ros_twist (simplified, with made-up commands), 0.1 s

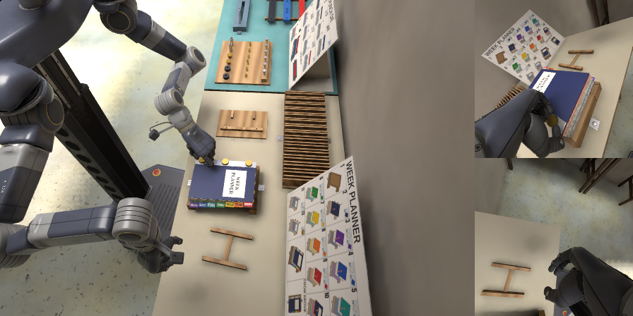R 443 -365 187, 20 54 -82, -28 -77 -57, 29, tips 14 25 124, 23 68 126, 7 69 125, -10 40 66, -22 39 59. L 387 -39 89, 0 -1 -100, -92 40 0, 13, tips 18 -27 106, 18 -67 108, 7 -44 74, -10 -40 65, -21 -39 59. Base. Camera 694 -528 956, -19 52 -84, 96 28 -5

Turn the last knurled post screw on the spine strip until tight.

right_twist: {linear: {x: -0.002, y: -0.005, z: -0.001}, angular: {x: 0.00, y: 0.00, z: 0.00}}
right_gripper: {position: 0.029}
right_thumb: {thumb_x: 0.000, thumb_y: 0.000, thumb_z: 0.000}
right_index: {index_x: 0.000, index_y: 0.000, index_z: 0.000}
right_middle: {middle_x: 0.000, middle_y: 0.000, middle_z: 0.000}
right_ring: {ring_x: 0.000, ring_y: 0.000, ring_z: 0.000}
right_little: {little_x: 0.000, little_y: 0.000, little_z: 0.000}
left_twist: {linear: {x: -0.007, y: 0.004, z: -0.004}, angular: {x: -0.02, y: 0.00, z: 0.94}}
left_gripper: {position: 0.007}
left_thumb: {thumb_x: 0.000, thumb_y: 0.000, thumb_z: 0.000}
left_index: {index_x: -0.008, index_y: 0.011, index_z: 0.000}
left_middle: {middle_x: 0.000, middle_y: 0.000, middle_z: 0.000}
left_ring: {ring_x: 0.000, ring_y: 0.000, ring_z: 0.000}
left_little: {little_x: 0.000, little_y: 0.000, little_z: 0.000}
cmd_vel: {linear: {x: 0.000, y: 0.000}, angular: {z: 0.00}}
